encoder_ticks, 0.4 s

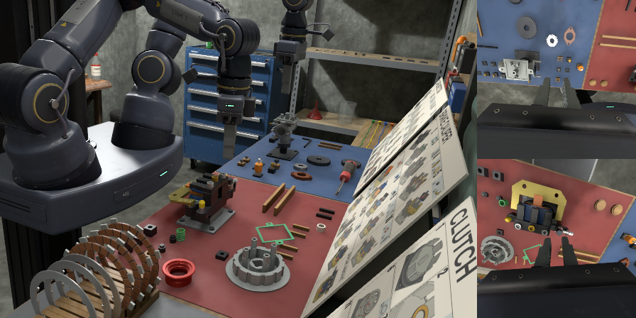R joints -89 72 -83 106 54 75 150, 365 14 136, 0 0 -100, -34 94 0, 18. L joints 17 4 8 103 -22 71 -1, 379 333 223, 0 0 -100, 0 -100 0, 21. Torso joints 532. Base. Camera 687 -714 411, -36 87 -34, 91 40 8
1038,2864,1099,3254,2664,2896,3759,18,2238,2091,2145,3222,1802,2858,2032,21,532,0,0,2048

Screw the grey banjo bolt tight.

1013,2649,1065,3298,2446,2865,3266,18,2238,2091,2145,3220,1803,2860,2032,21,531,0,0,2048
